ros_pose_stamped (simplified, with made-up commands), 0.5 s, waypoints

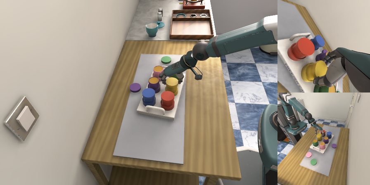R 579 -30 109, 6 -23 -97, 97 25 0, 54, tips 16 12 125, 22 81 125, 4 81 125. Base. Camera 400 683 806, 32 -62 -72, -92 -37 -10
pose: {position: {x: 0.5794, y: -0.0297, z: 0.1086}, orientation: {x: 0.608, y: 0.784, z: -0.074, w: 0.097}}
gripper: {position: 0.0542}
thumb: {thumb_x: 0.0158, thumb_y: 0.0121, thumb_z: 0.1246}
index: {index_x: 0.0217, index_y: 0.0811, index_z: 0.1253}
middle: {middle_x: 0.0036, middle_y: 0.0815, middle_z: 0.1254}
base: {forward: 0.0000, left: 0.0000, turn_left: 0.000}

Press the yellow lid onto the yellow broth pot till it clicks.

pose: {position: {x: 0.5794, y: -0.0297, z: 0.1026}, orientation: {x: 0.607, y: 0.785, z: -0.073, w: 0.097}}
gripper: {position: 0.0393}
thumb: {thumb_x: 0.0190, thumb_y: 0.0521, thumb_z: 0.1134}
index: {index_x: 0.0204, index_y: 0.0560, index_z: 0.1203}
middle: {middle_x: 0.0045, middle_y: 0.0658, middle_z: 0.1222}
base: {forward: 0.0005, left: 0.0000, turn_left: 0.001}
